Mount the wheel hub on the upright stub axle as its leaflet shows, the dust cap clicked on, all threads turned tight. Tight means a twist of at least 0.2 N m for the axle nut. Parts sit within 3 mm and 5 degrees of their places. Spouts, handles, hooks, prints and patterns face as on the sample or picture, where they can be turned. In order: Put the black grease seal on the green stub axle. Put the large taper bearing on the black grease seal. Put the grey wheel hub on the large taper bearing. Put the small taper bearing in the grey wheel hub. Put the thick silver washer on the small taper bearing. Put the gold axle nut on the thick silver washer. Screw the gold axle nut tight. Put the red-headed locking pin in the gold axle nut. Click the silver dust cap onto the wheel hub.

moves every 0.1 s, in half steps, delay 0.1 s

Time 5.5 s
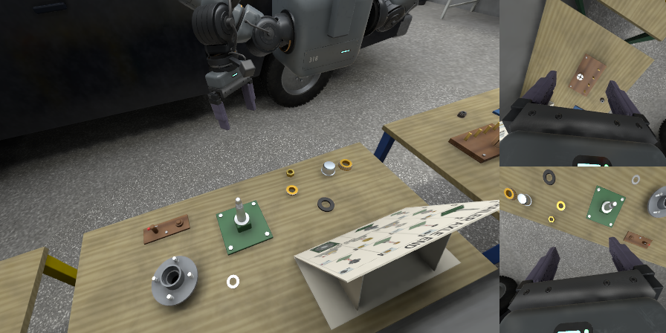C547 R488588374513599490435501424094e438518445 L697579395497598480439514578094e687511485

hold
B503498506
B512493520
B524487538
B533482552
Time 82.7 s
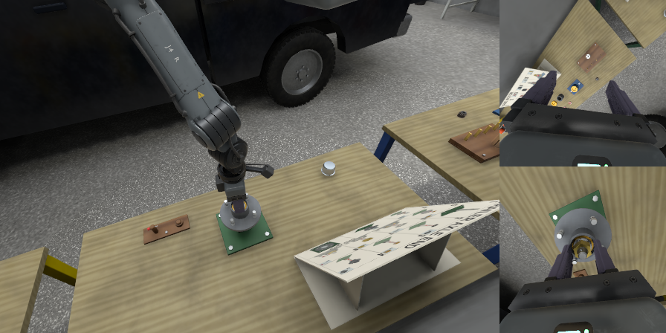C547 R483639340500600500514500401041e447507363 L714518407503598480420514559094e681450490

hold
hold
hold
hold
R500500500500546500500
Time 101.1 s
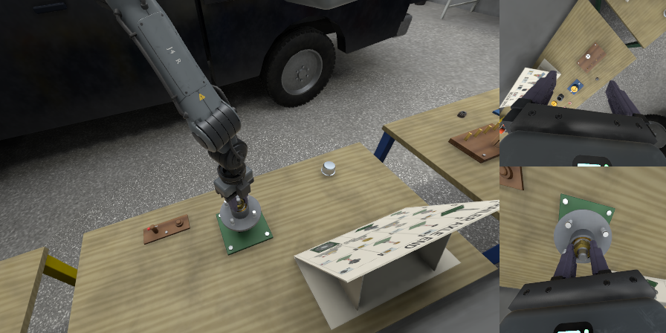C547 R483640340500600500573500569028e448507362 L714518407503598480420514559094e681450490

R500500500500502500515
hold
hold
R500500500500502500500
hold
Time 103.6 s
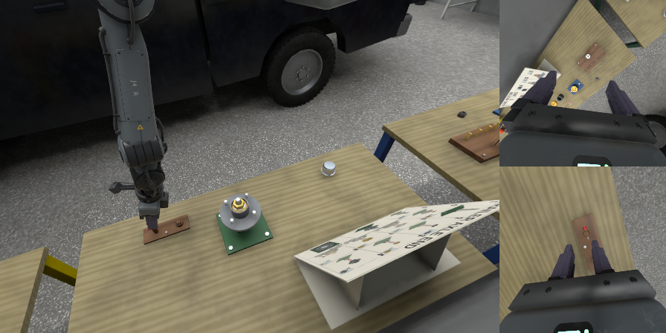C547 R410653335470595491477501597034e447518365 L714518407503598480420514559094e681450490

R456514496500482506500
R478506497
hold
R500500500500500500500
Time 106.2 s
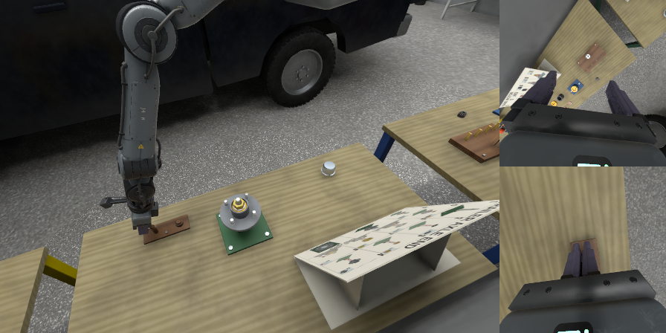C547 R399664333468594488466500594007e450533368 L714518407503598480420514559094e681450490

R469496490
R476480491
R489462493
R520446495
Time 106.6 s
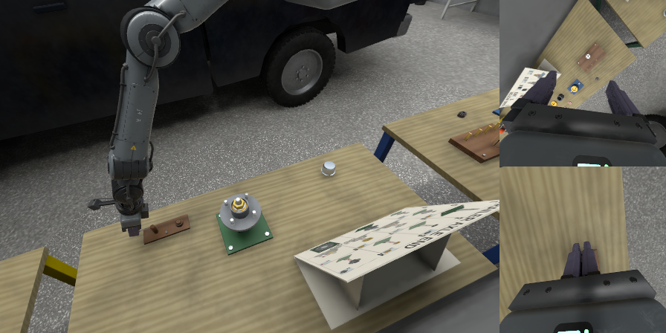C547 R395660331468594488466500594007e449532368 L714518407503598480420514559094e681450490

R554440498
R583450501
R598464502
R604472502
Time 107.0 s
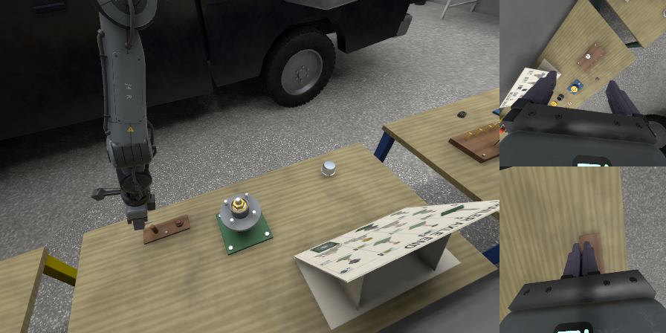C547 R411649331468594488466500594007e447513364 L714518407503598480420514559094e681450490

R602472503
R602472501
R602472503
R602472501
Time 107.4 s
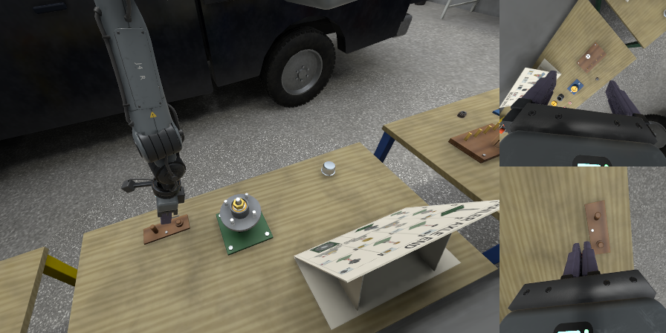C547 R434642331468594488466500594007e448505362 L714518407503598480420514559094e681450490

R600472501
R600472501
R596476503
R580482506
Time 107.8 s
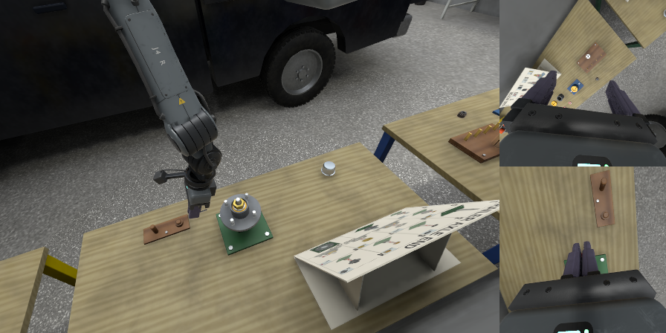C547 R456636332468594488466500594007e448504362 L714518407503598480420514559094e681450490

R565488509
R551496512
R540500512
R522500507
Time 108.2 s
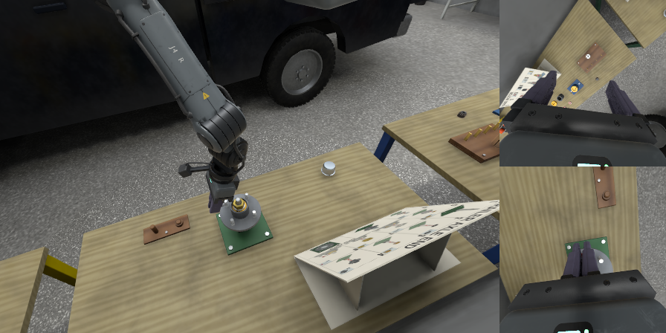C547 R468635334468594488466500594007e449508361 L714518407503598480420514559094e681450490

hold
R500500500
hold
hold
R503500501
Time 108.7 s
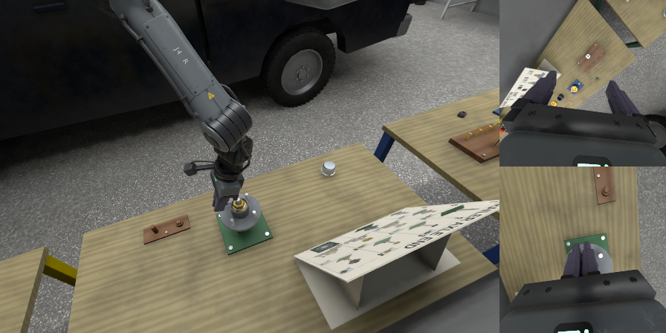C547 R469635334468594488466500594007e449509361 L714518407503598480420514559094e681450490

R508500504
R512500504
R511500502
R510500503
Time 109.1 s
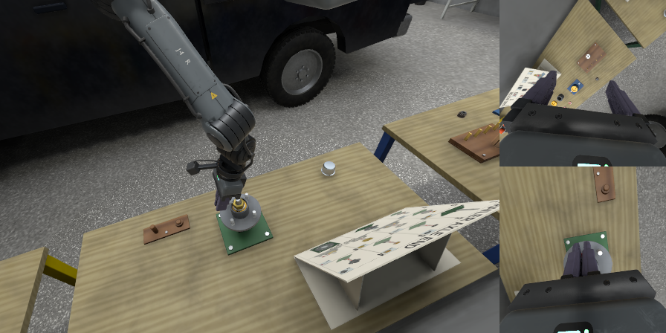C547 R471635335468594488466500594007e449510361 L714518407503598480420514559094e681450490

R510500505
R510500505
R510502505
R510502503
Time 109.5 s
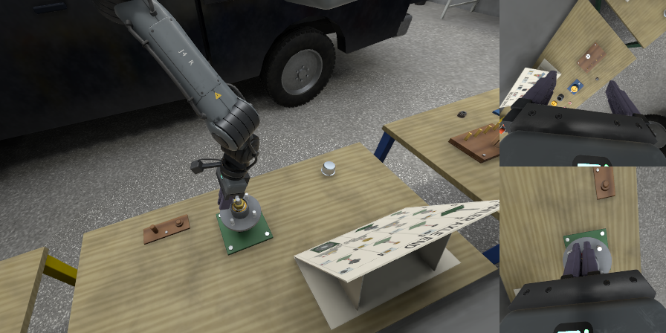C547 R473635336468594488466500594007e449511361 L714518407503598480420514559094e681450490

R510500503
R510498503
R510500505
R510500505
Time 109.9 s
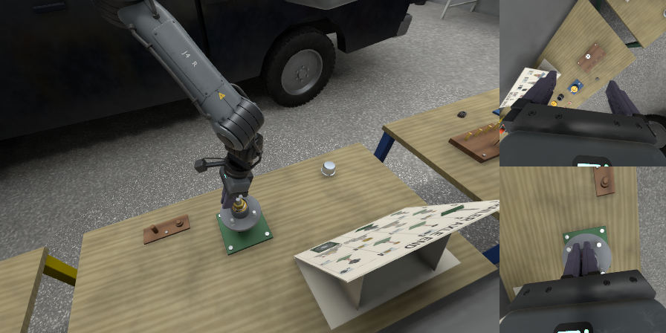C547 R475635337468594488466500594007e450513361 L714518407503598480420514559094e681450490

R511500502
R511500502
R510500503
R505500502
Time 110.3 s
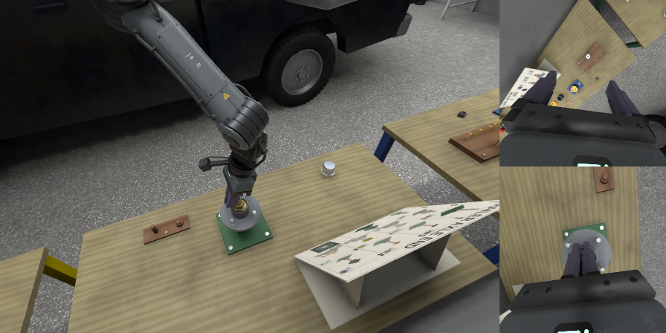C547 R477635337468594488466500594007e450515360 L714518407503598480420514559094e681450490

hold
hold
R503500501500500500521
hold
hold
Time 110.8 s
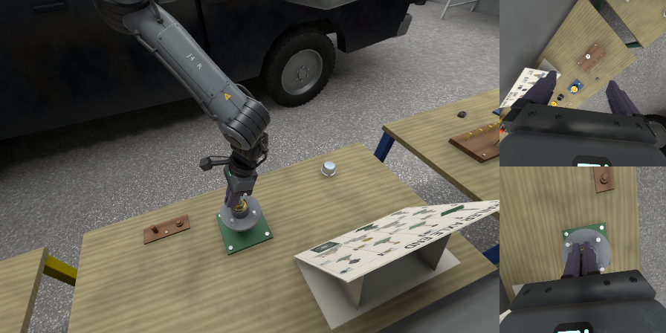C547 R477635337467594488466500594007e450515360 L714518407503598480420514559094e681450490

hold
hold
hold
hold
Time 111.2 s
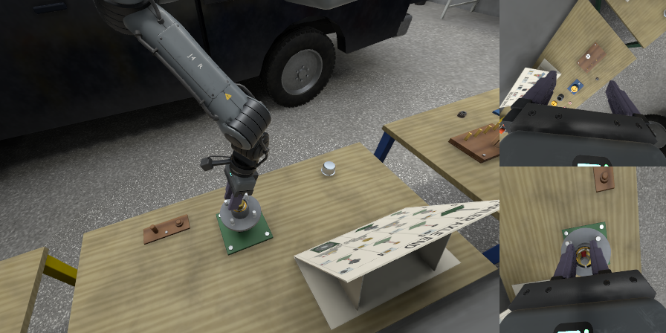C547 R478635338468594488466500594028e450515360 L714518407503598480420514559094e681450490

hold
R511494502500492500500
R524488509498484501537
R539486514496476501500
R549488519496468501500
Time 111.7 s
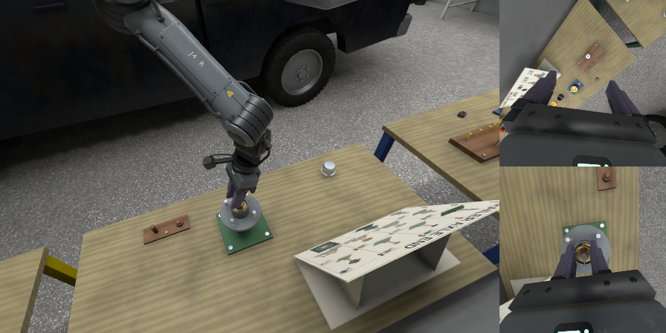C547 R481633339468594485458501591028e450515360 L714518407503598480420514559094e681450490

R555494523498464501500
R554504528498464501500
R554512532496464499500
R554516534496464499500
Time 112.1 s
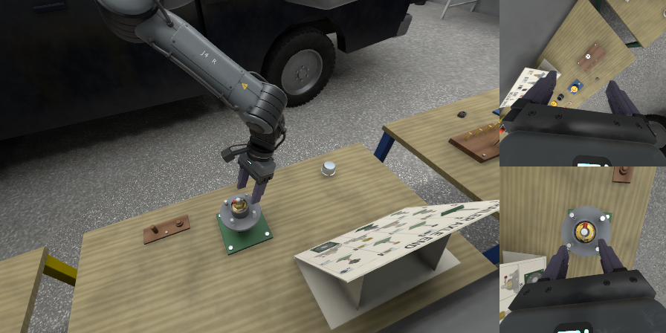C547 R493632344474593475435503576065e451521361 L714518407503598480420514559094e681450490

R554516534496462501500
R554516534496462501500
R555518536496464499500
R556518533496464499500e507522502
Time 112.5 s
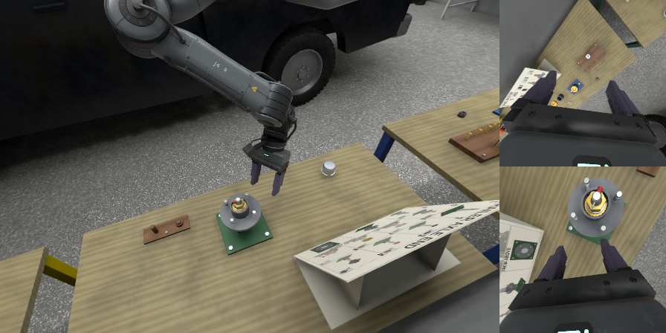C547 R505636352482592465416504555065e452528362 L714518407503598480420514559094e681450490

R554516534496464499500
R554514532496466499500
R549514532496466501500e520526491
R550514529496468499500
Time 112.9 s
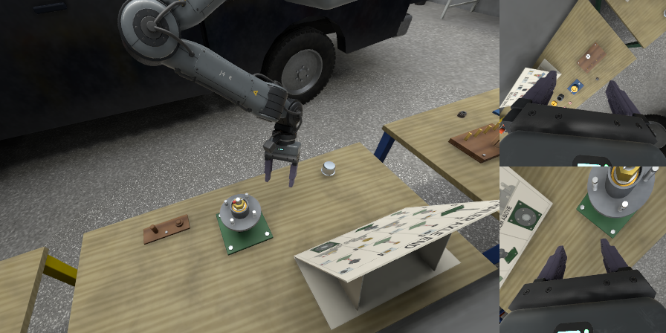C547 R517640360491591459405505531065e455533361 L714518407503598480420514559094e681450490

R552514527496466499500
R552516533496464501500
R556516533496464499500e559560486
R556516533496462499500
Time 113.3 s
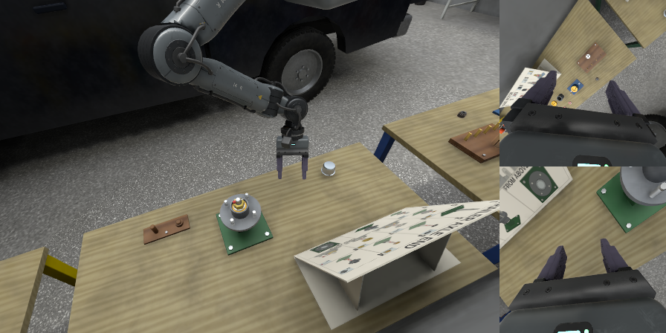C547 R528643367502590456400505505065e466545358 L714518407503598480420514559094e681450490

R552518535494462502500
R555518536494464500500
R557518537496464499500
R555516536496464501500
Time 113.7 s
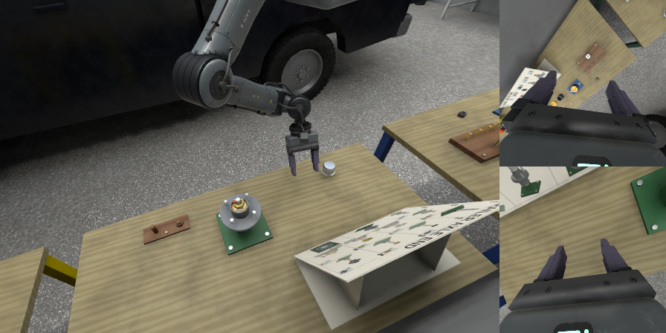C547 R541647375515588455403505477065e479555357 L714518407503598480420514559094e681450490

R555516538496464501500e537534508
R556518540496462501500e532532512
R554518540496462501500e521530518
R554516539496464499500e520526516
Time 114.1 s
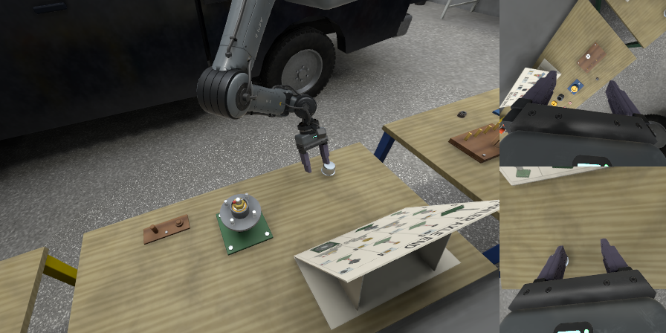C547 R553651383527587458413502450065e486563359 L714518407503598480420514559094e681450490

R554516539496466499500
R553516537498466501500
R545514531498470501500
R531510523498478501500
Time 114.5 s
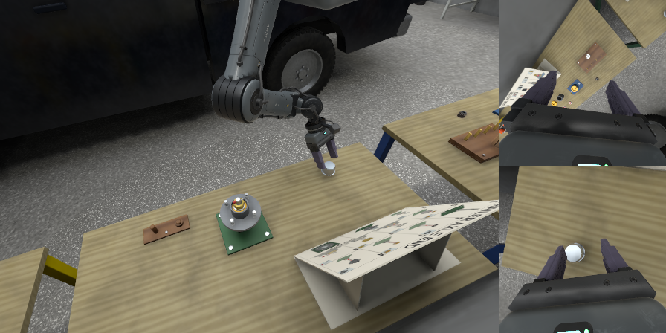C547 R566655392537586465431500428065e492566360 L714518407503598480420514559094e681450490

R519506517500486500500
hold
R500500500500498500500
hold
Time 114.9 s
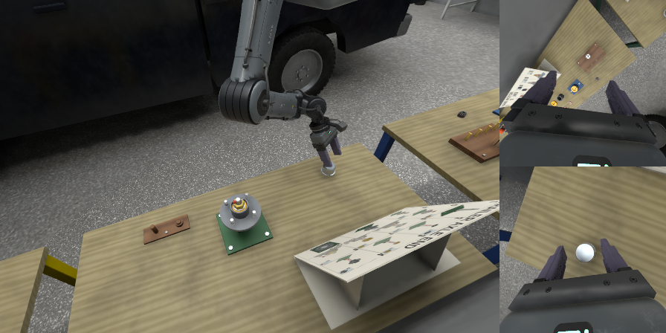C547 R568656394539586467436500423065e494567360 L714518407503598480420514559094e681450490

hold
R500516500
R500536500
R501548502
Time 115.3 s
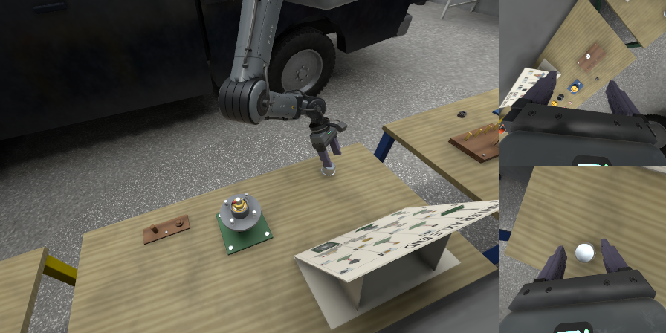C547 R568658394539586467436500423065e494568361 L714518407503598480420514559094e681450490

R501550502
R500542500
R500530500
R497514499
